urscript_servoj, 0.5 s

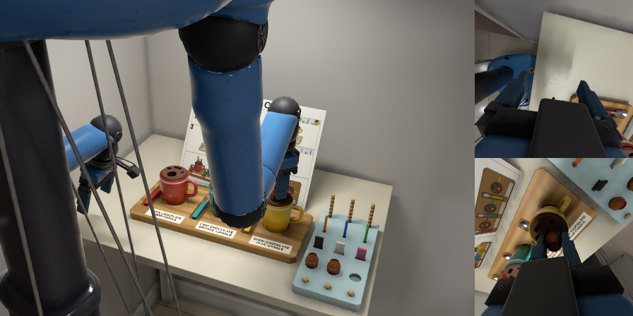R joints -15 10 95 0 -105 48, 482 -107 144, 0 0 -100, -54 -84 0, 31. L joints 6 -33 124 -16 -94 97, 217 293 102, -7 27 -96, 97 24 0, 94. Torso joints 845. Base. Camera -432 -582 843, 72 47 -51, 56 -83 3
servoj([-0.2642, 0.1778, 1.6619, -0.0002, -1.8388, 0.8300]) # right
rq_move(172) # right
servoj([0.1117, -0.5738, 2.1727, -0.2833, -1.6365, 1.6923]) # left
rq_move(1) # left
set_torso([0.845])
set_base([0.000, 0.000, 0.0000])

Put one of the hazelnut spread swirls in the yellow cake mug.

servoj([-0.2660, 0.1706, 1.6236, -0.0008, -1.7921, 0.8317]) # right
rq_move(184) # right
set_base([0.000, 0.000, 0.0001])
